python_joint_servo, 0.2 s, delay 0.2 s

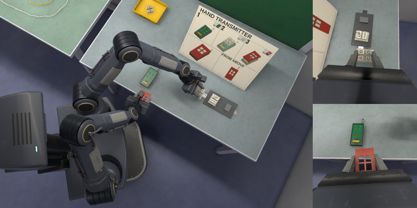R joints -87 60 -35 120 142 20 55, 312 189 69, 38 50 -78, 80 -61 -1, 56. L joints -1 43 -8 94 36 20 99, 603 156 78, 45 -38 -81, -65 -76 0, 41. Torso joints 502. Base. Camera 308 -131 1348, 5 21 -98, 98 -21 0
right.servo_j([-1.516, 1.053, -0.603, 2.103, 2.475, 0.343, 0.961])
right.gripper.move(0.056)
left.servo_j([-0.016, 0.753, -0.135, 1.642, 0.626, 0.349, 1.734])
left.gripper.move(0.041)
torso.move(0.502)
base.move(0.000, 0.000, 0.000)

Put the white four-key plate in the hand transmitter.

right.gripper.move(0.047)
left.servo_j([0.248, 0.564, -0.003, 1.900, 0.658, 0.329, 1.477])
left.gripper.move(0.001)
